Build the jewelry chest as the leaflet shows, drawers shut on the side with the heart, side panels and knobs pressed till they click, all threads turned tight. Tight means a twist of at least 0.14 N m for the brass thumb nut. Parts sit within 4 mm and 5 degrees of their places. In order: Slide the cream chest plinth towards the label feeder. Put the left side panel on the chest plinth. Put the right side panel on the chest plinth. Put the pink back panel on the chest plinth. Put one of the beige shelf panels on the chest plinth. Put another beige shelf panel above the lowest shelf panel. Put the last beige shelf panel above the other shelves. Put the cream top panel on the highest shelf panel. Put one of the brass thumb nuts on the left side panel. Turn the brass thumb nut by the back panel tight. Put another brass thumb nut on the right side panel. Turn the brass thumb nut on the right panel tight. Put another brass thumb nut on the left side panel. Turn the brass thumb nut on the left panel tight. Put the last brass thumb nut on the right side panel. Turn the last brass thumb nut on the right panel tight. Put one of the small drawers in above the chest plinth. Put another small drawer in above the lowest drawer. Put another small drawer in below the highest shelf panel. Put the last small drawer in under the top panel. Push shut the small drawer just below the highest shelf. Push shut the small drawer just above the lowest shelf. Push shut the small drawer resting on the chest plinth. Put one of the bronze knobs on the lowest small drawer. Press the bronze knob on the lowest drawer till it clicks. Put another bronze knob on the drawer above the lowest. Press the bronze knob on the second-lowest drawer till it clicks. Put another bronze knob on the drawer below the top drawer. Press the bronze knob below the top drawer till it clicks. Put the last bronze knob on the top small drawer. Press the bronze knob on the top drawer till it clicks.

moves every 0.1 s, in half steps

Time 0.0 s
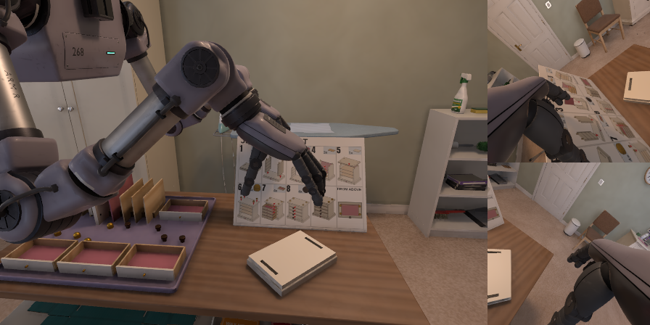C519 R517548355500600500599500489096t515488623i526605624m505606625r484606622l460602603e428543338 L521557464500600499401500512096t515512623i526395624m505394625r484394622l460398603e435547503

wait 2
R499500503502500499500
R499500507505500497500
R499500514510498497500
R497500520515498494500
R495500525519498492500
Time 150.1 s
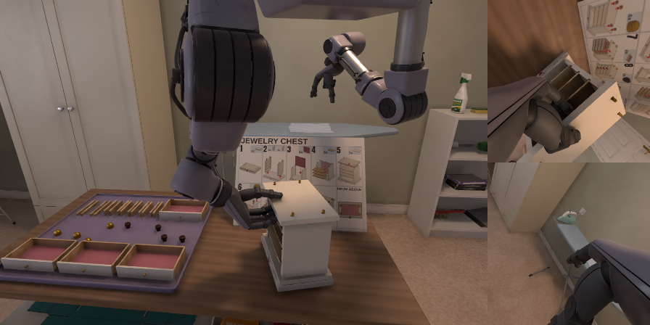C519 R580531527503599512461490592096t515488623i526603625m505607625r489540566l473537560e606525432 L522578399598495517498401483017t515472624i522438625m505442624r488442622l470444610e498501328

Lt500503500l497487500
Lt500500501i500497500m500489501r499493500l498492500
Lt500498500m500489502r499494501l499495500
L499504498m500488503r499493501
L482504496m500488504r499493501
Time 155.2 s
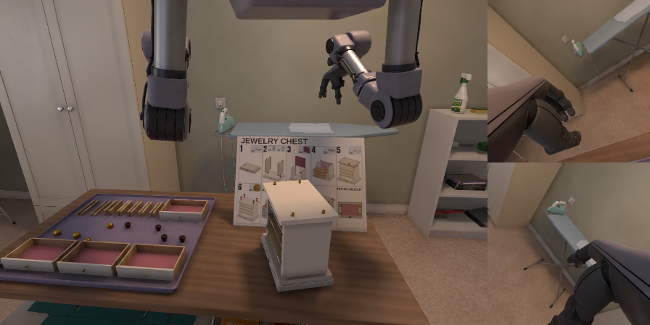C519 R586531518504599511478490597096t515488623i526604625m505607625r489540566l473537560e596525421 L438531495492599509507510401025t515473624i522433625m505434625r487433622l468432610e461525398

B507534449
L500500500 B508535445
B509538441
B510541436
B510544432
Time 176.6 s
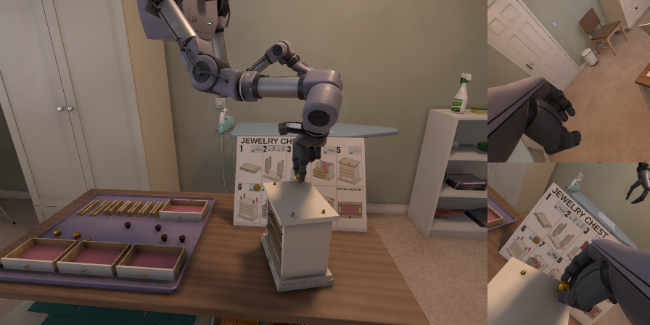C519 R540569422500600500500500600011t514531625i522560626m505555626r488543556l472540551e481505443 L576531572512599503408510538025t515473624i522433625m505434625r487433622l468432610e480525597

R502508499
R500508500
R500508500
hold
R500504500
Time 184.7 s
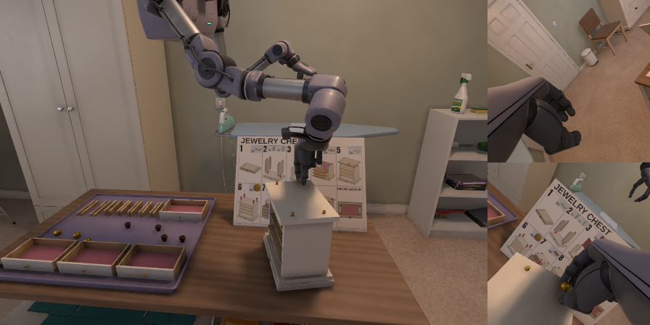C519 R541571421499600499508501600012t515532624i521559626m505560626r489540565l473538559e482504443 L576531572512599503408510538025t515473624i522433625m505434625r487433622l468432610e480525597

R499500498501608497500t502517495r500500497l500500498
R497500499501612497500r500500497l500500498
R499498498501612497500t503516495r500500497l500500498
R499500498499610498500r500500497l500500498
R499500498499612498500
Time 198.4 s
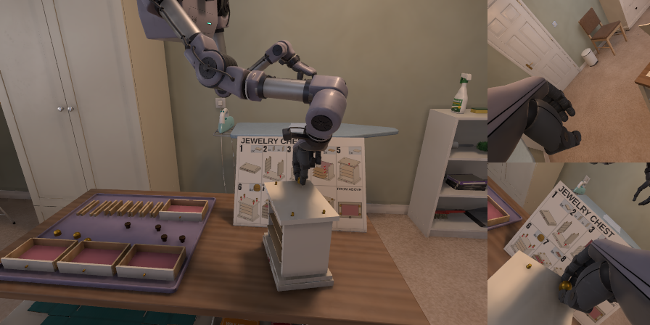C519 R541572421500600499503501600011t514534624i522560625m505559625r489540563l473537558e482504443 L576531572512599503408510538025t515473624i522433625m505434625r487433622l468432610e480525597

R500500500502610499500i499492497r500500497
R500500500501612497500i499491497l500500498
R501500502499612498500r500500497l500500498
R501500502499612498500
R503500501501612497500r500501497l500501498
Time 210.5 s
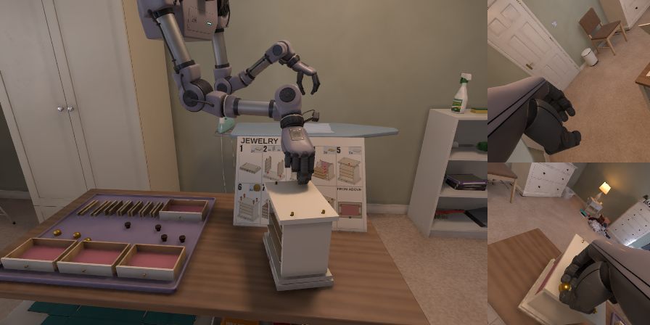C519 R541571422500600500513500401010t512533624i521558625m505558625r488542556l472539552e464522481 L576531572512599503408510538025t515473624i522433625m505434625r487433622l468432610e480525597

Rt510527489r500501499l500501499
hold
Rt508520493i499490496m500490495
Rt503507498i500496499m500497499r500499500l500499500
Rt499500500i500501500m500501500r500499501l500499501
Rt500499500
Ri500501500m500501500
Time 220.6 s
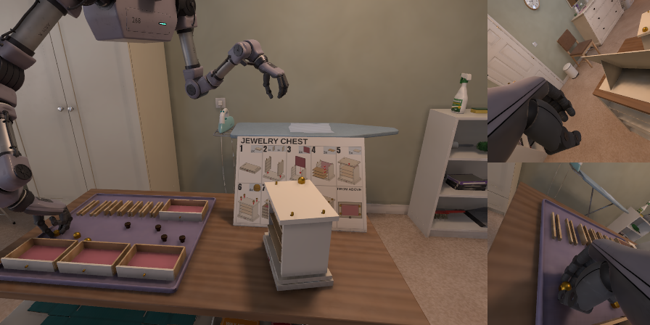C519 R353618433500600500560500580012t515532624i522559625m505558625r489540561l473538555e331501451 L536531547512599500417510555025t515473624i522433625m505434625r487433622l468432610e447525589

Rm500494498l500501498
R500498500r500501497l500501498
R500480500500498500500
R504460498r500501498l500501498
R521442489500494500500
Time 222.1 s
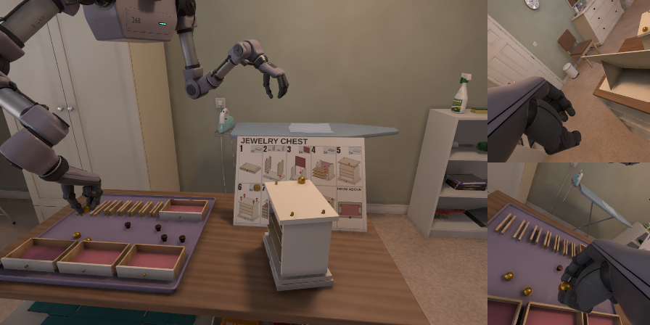C519 R395587415500600500542500591012t515532625i522559625m505558626r488543556l472540550e336495435 L536531547512599501417510555025t515473624i522433625m505434625r487433622l468432610e446525589

R596464460500488500500
R595466461500488500500
R593466462500490500500
R595468461500490500500
R595468461500490500500
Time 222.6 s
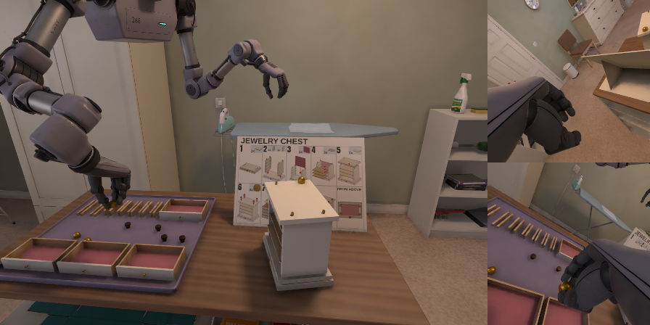C519 R420578405500600500533500594012t515532625i522559625m505558626r488543556l472540550e360506433 L536531547512599501417510555025t515473624i522433625m505434625r487433622l468432610e446525589

R597468461500488500500
R596470460498488501500
R596472460498490501500
R596472460498490501500
R595472461497488499500
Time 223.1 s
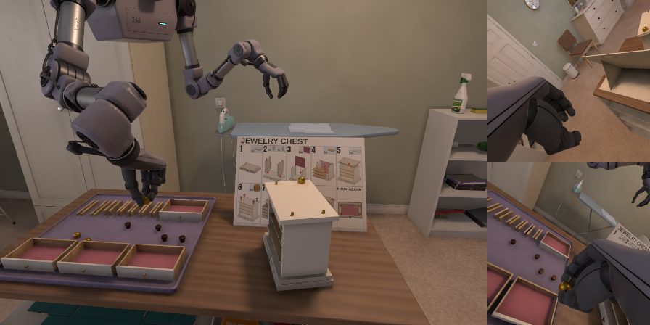C519 R445570394500600501524499597012t515532625i522559625m505558626r488543556l472540550e394507430 L536531547512599501417510555025t515473624i522433625m505434625r487433622l468432610e446525589

R588474464497488499500
R554484478
R520494491
hold
R498500501500500500500
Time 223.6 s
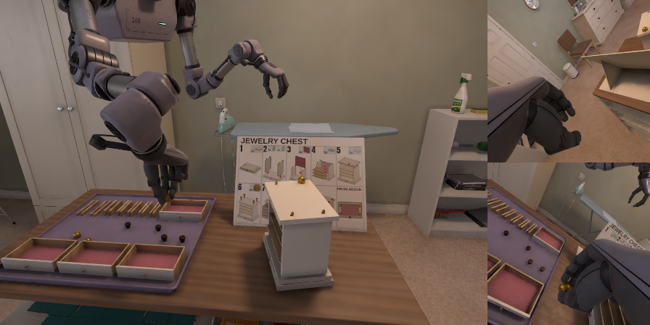C519 R457566389500600500518500598012t515532625i522559625m505558626r488543556l472540550e412499427 L536531547512599501417510555025t515473624i522433625m505434625r487433622l468432610e447525589

hold
B501500501
B508499505
B519497514
B533495524
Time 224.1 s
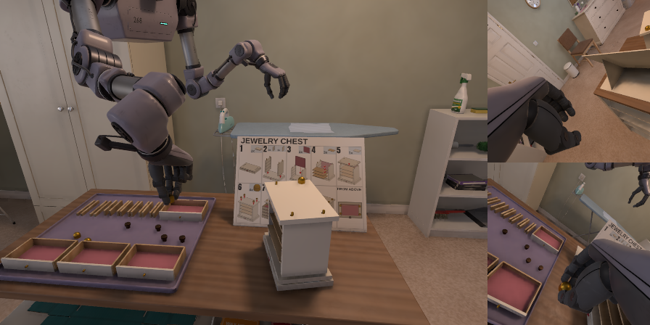C519 R462566388500600500516500599012t515532625i522559625m505558626r488543556l472540550e417499425 L538531547512599501416510554025t515473624i522433625m505434625r487433622l468432610e448525588

B545494533
B555493539
B561493544
B563492546
B562492545
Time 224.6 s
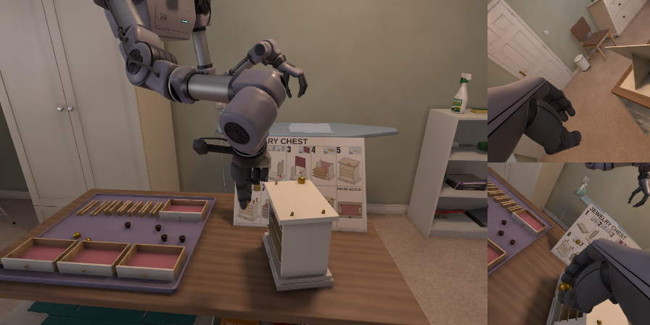C519 R507566382500600500502500600012t515532625i522559625m505558626r488543556l472540550e456499413 L559531550512599502410510541025t515473624i522433625m505434625r487433622l468432610e464525578

B558493543
B551494538
B540495529
B527496520
B514498510
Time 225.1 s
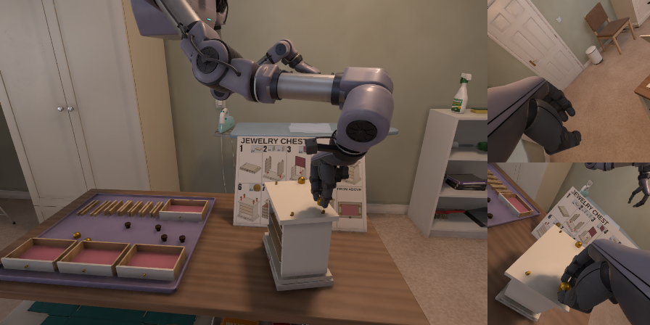C519 R546566382500600500490500599012t515532625i522559625m505558626r488543556l472540550e491499406 L577531555512599504405510530025t515473624i522433625m505434625r487433622l468432610e479525571

Rt500513496i500494498m500495498
hold
hold
hold
hold
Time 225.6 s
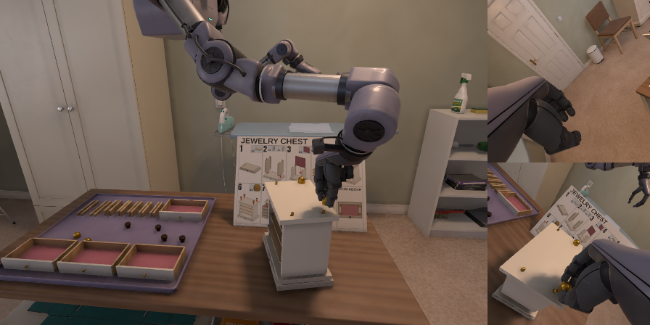C519 R546566382500600500489500599012t514532624i522560625m505558626r488543556l472540550e492499406 L577531556512599504405510529025t515473624i522433625m505434625r487433622l468432610e479525571

hold
R495510498
R491520496
R491520496
R499512498
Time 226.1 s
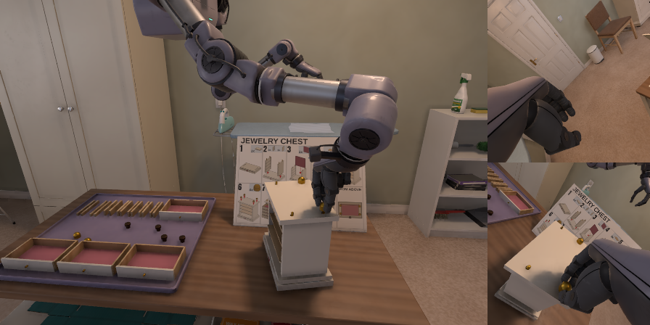C519 R545569381500600500489500599012t514532624i522560625m505558626r488543556l472540550e493499406 L577531556512599504405510529025t515473624i522433625m505434625r487433622l468432610e479525571

R502508499
R500508500
hold
hold
hold
R502502499t503517494i499491497m500492496
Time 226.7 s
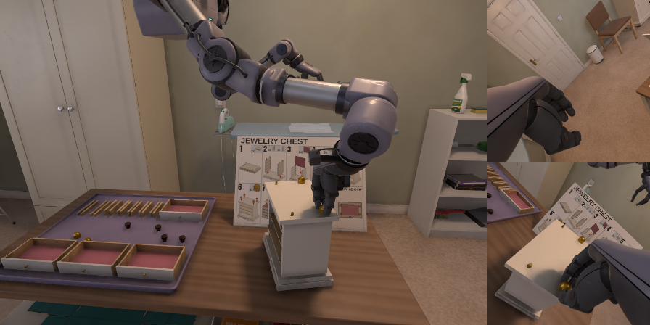C519 R545571381500600500489500599012t514532624i522560625m505558626r488543556l472540550e494498406 L577531556512599504405510529025t515473624i522433625m505434625r487433622l468432610e479525571

R502504499500508500500t503518494i499490497m500491496
R502506499498546501500
R500506500497588499500
R497504499499612498500
R498504501501616497500
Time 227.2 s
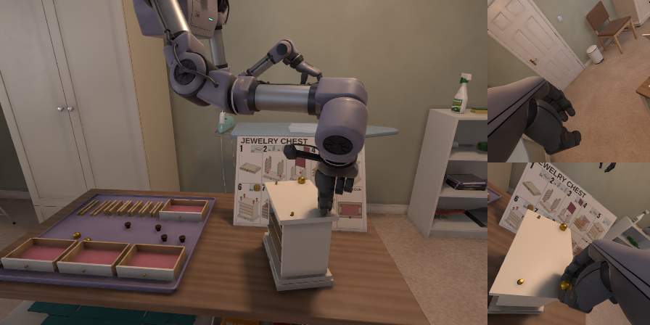C519 R545571381499600498541502591011t515533624i522561626m505558625r488543556l472540550e474507403 L577531556512599504405510529025t515473624i522433625m505434625r487433622l468432610e479525571

R498504501502614499500
R498504501501616497500
R498504501501614497500
R498504501501614497500
R500504500499616498500
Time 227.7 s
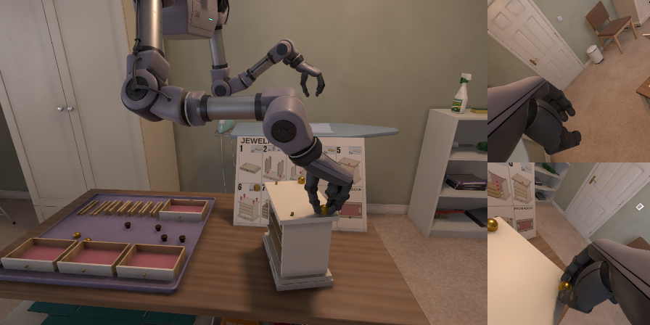C519 R545571382499600501599501511011t515533624i522560626m505557625r488543556l472540550e448515409 L577531555512599504405510529025t515473624i522433625m505434625r487433622l468432610e479525571

R499504503497616499500
R501504502497614499500
R501504502497614499500
R500504500498616501500
R500504500498618501500
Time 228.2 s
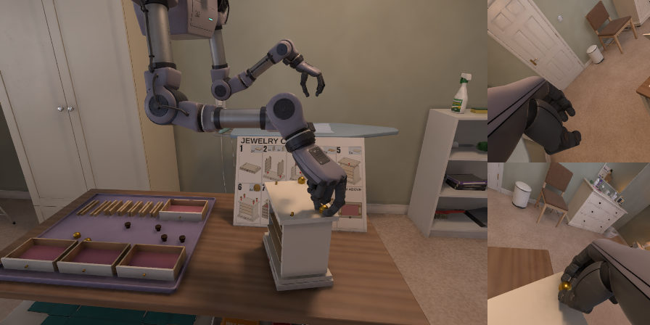C519 R545571381500600501560501420011t515533624i522560626m505557625r488543556l472540550e455523432 L577531556512599504405510529025t515473624i522433625m505434625r487433622l468432610e479525570

R501504502498616501500
R499504503499616503500
R501504502499616503500
R501504502499616503500
R501502502499614503500
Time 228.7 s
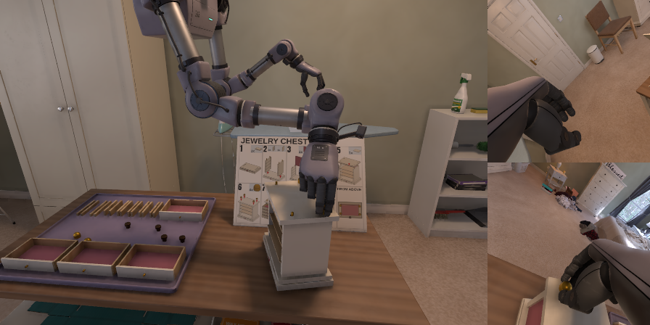C519 R546571381501600500461501408011t514533624i522559626m505557625r488543556l472540550e480519438 L577531555512599504405510529025t515473624i522433625m505434625r487433622l468432610e479525570

R501502502501614502500
R501502502501616502500
R501502502501608502500
R499502503501568502500
R499502503501528502500
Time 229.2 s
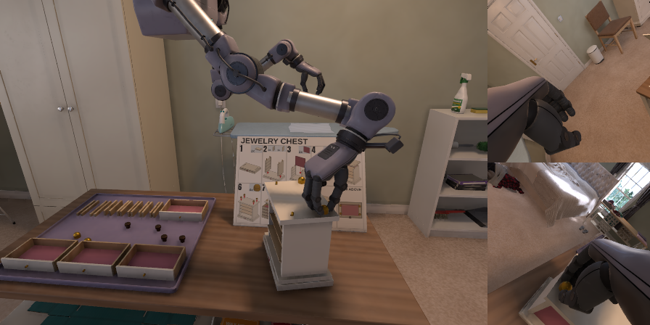C519 R545571381500600500403500474011t514533624i522560626m505558626r488543556l472540550e503503429 L577531555512599504405510529025t515473624i522433625m505434625r487433622l468432610e479525571

hold
hold
R501502502502502499500t501513496i499492497m500494497
R500500500t500504499i500497499m500498499
R500498500500504500500t500499500i500501500m500501500
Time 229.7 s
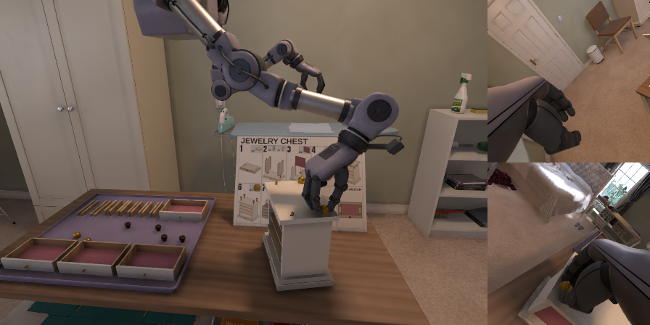C519 R545571381500600500403500477012t514533624i522560626m505558626r488543556l472540550e504502428 L577531555512599504405510529025t515473624i522433625m505434625r487433622l468432610e479525571

R502494499500498500500
R504494498500460500500i500501500m500501500
R502496499500418500500t500499500
R501500502500398500500t500497500i500502500m500501499
R500498500499392498500t500494500i501506500m500507499r500499503l500499502
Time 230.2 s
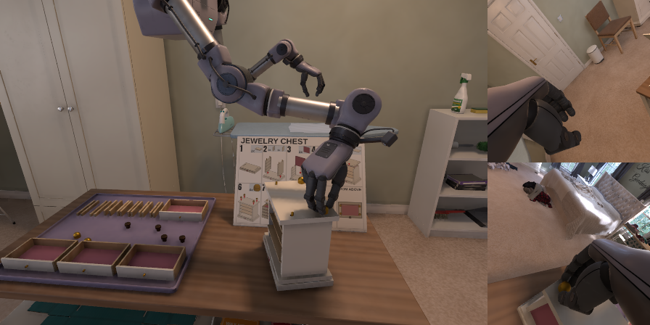C519 R546570381500600501423500436017t514530624i522563626m505561626r488543556l472540550e493512434 L577531556512599504405510529025t515473624i522433625m505434625r487433622l468432610e479525571

R502498499499390498500t501495500m500508498r500498506l501498505
R498500501497390499500t501498500i500503499m500505499r500497507l501498506
R499502503499392498500m500501500r500498506l500498505
R498502501499394498500m500499501r500499504l500499504
R498500501499394498500r500500503
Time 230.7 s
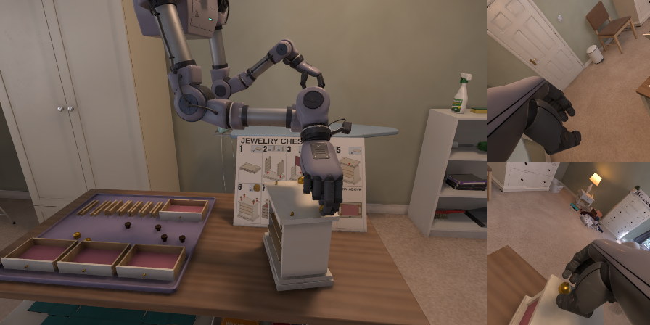C519 R546570381499600500512500401026t515526624i522567625m505568625r489540564l473537558e467523438 L577531556512599504405510529025t515473624i522433625m505434625r487433622l468432610e479525571

R498500501500394500500m500499500
R498500501502392499500
R500500500504394498500l500500501
R500502500504394498500
R499500498501392497500
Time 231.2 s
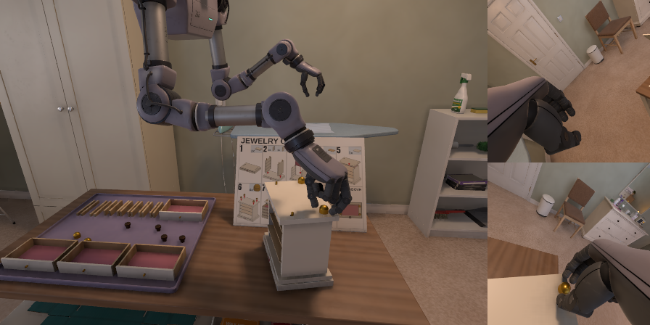C519 R546570382499600499589501455026t515527624i522567625m505567625r489540566l473537560e449521423 L577531556512599504405510529025t515473624i522433625m505434625r487433622l468432610e479525571

R497498499504394498500
R497500499504394500500
R499500498504392500500
R501498497504392500500
R501498497504392500500
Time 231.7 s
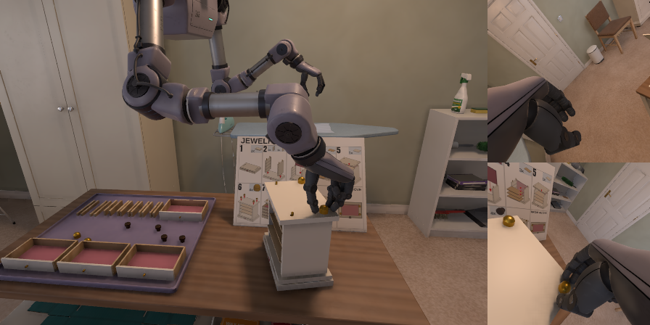C519 R545571382499600498588501548026t515527624i522567625m505567625r489540566l473537560e454512404 L577531555512599504405510529025t515473624i522433625m505434625r487433622l468432610e479525571

R502498499504392500500
R500498500503394501500
R500498500501394502500
R502498499502392504500
R503496501502400504500
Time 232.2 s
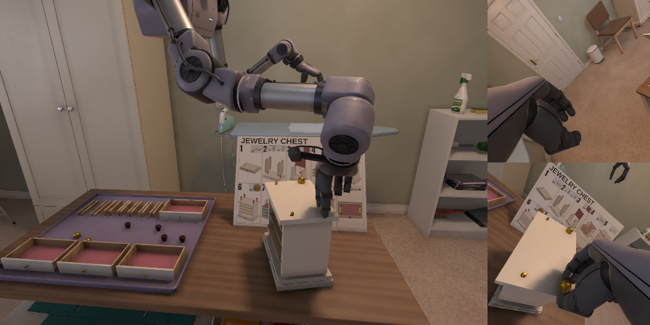C519 R545571381501600499509501600026t515527624i522567625m505567625r489540566l473537560e485502404 L577531555512599504405510529025t515473624i522433625m505434625r487433622l468432610e479525570

R502494504502436504500
R497496504502476504500
hold
hold
hold
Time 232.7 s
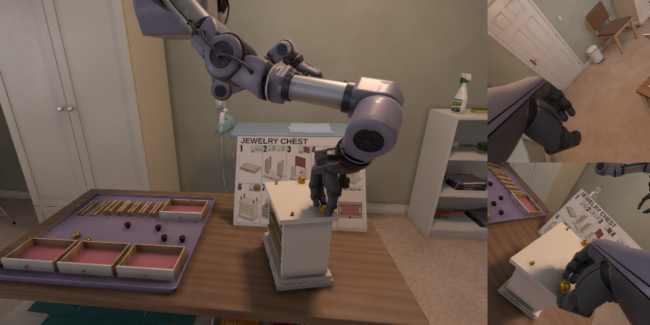C519 R545570381501600500480500598026t515527624i522567625m505567625r489540566l473537560e497496407 L577531555512599504405510529025t515473624i522433625m505434625r487433622l468432610e479525570

hold
R498500501
hold
R498500501
hold
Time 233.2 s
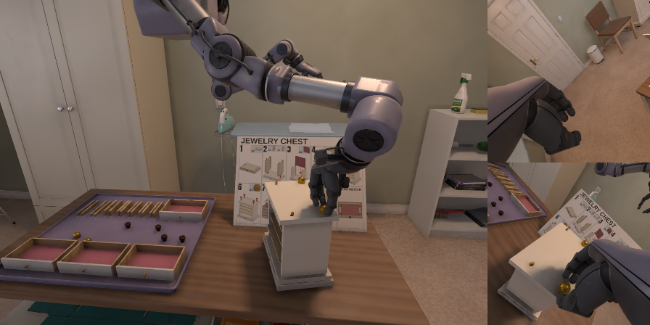C519 R545570381500600500480500598026t515527624i522567625m505567625r489540566l473537560e496497407 L577531556512599504405510529025t515473624i522433625m505434625r487433622l468432610e479525571

hold
R500504500t500501500m500498500
R501506502498502501500t500505500i500496500m500495500
R501506502498504501500
R498504501500504500500t500504500i500496500m500495500
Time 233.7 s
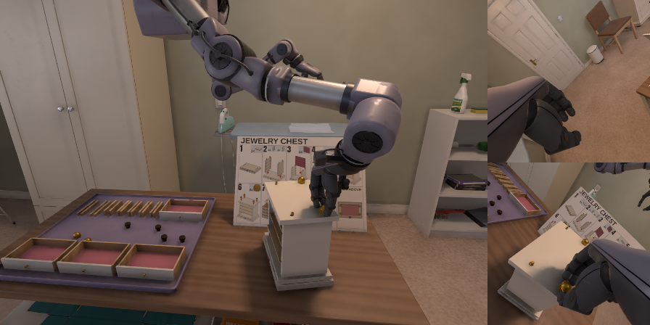C519 R545571381500600500482500598018t515530624i522564625m505563625r489540566l473537560e497497407 L577531556512599504405510529025t515473624i522433625m505434625r487433622l468432610e479525571

R500502500500504500500t500499500i500496500m500495500
R500500500500512500500i500496500m500495500
R500502500500550500500i500496500m500500499
R499502498499590498500i500496500m500501500
R496500500500608500500t500503499i500499499m500497499
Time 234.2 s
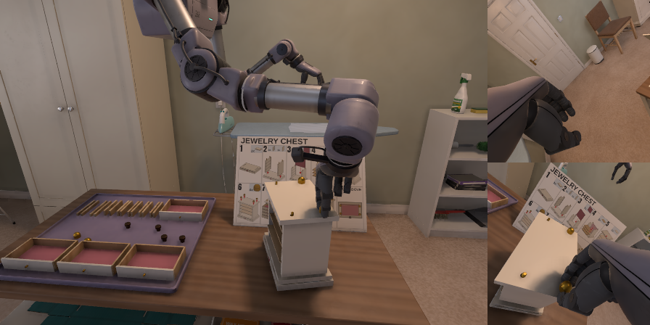C519 R545571381499600499527502596017t515529624i522560626m505561626r489540566l473537560e484503404 L577531556512599504405510529025t515473624i522433625m505434625r487433622l468432610e479525571

R498498501502614499500t501510497i500496498m500493498r500500498l500501498
R503500501501614497500t501516495i500494497m500490496r500500497l500500497
R500500500500616496500t501516496i499493498m500490496
R500498500500614496500t501514496m500490496r500500497l500500498
R502498499501614497500r500500497l500500498
